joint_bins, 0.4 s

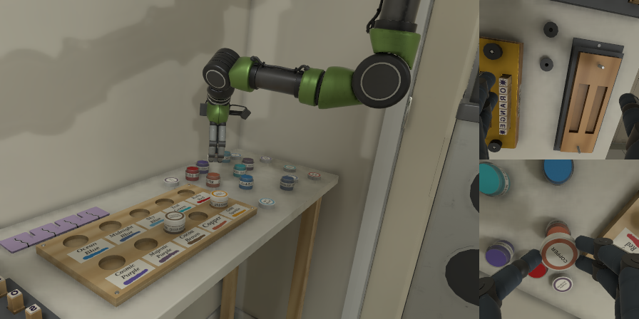R joints -9 -6 99 -34 -74 -118, 466 -217 92, -2 2 -100, -65 76 2, 34, tips 0 -27 145, 12 25 147, -12 24 147. L joints 47 42 33 -28 -110 -47, 409 640 118, -7 -8 -99, -100 -5 7, 126, tips 0 75 145, 12 -74 147, -12 -74 147. Torso joints 788. Base. Camera -63 523 378, 49 -81 -31, -84 -54 8

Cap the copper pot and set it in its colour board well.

129 131 103 125 147 140 39 128 128 128 128 128 128 128 128 128 128 128 128 128 128 128 255 128 128 128 128 128 128 128 128 128 128 128 128 128
